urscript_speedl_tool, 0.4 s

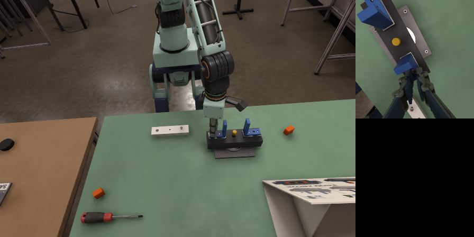R 69 601 428, 0 100 -1, -24 -1 -97, 9. Base. Camera 705, -8 77 63, 99 10 0

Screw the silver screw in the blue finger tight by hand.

speedl(in_tool([0.002, -0.009, 0.000, 0.01, 0.00, 1.38]), a=5)
rq_move(255)
set_base([0.000, 0.000, 0.000])
